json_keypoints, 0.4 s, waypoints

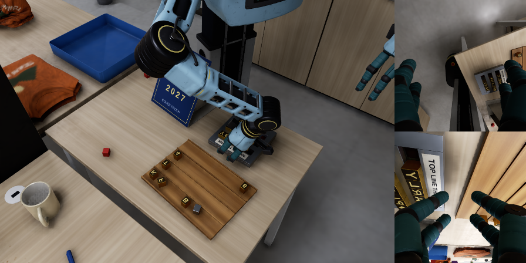R 320 -254 75, -37 -21 -91, 51 -86 -1, 29, tips 19 -22 131, 19 22 131, -19 22 131, -19 -22 131. L 511 38 361, 0 0 -100, 0 -100 0, 112, tips 19 66 131, 19 -66 131, -19 -66 131, -19 66 131. Base. Camera 811 -626 836, -59 32 -75, 47 88 0
{"right": {"points": [364.3, -229.2, 183.7, 307.9, -233.3, 75.1, 332.9, -274.9, 74.6], "thumb": [18.6, -22.5, 131.1], "index": [18.6, 22.3, 131.1], "middle": [-18.6, 21.5, 131.1], "ring": [-18.6, -21.8, 131.2]}, "left": {"points": [510.9, 37.6, 480.5, 510.7, -28.1, 360.5, 510.6, 103.6, 360.6], "thumb": [18.6, 66.1, 131.0], "index": [18.6, -66.1, 131.0], "middle": [-18.6, -66.1, 131.0], "ring": [-18.6, 66.2, 131.0]}, "base": [0.0, 0.0, 0.000]}

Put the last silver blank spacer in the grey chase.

{"right": {"points": [425.2, -345.0, 182.2, 370.4, -357.8, 73.5, 401.1, -395.5, 73.3], "thumb": [18.6, -22.9, 131.3], "index": [18.6, 22.5, 131.3], "middle": [-18.6, 22.5, 131.4], "ring": [-18.6, -21.8, 131.3]}, "left": {"points": [511.0, 37.5, 480.5, 510.7, -28.2, 360.4, 510.7, 103.5, 360.6]}, "base": [0.0, 0.1, 0.000]}
